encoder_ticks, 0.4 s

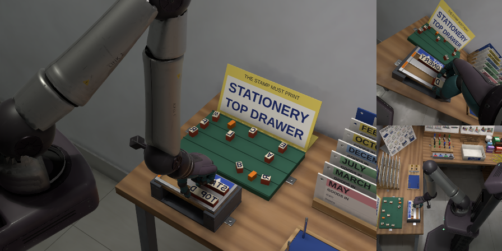R joints 15 54 -9 132 -36 -46 3, 397 -63 65, 0 -1 -100, 97 23 0, 16, tips 15 25 124, 15 68 125, 7 44 64, -10 43 57, -22 41 52. Torso joints 817. Base. Camera -167 -778 1087, 46 59 -67, 77 -63 -3
2220,2667,1950,3544,1638,1527,2085,16,15,25,124,15,68,125,7,44,64,-10,43,57,-22,41,52,817,0,0,2048

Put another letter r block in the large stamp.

2220,2656,1951,3549,1635,1533,2088,18,15,24,124,15,70,125,6,44,73,-10,41,64,-22,40,58,817,0,0,2048
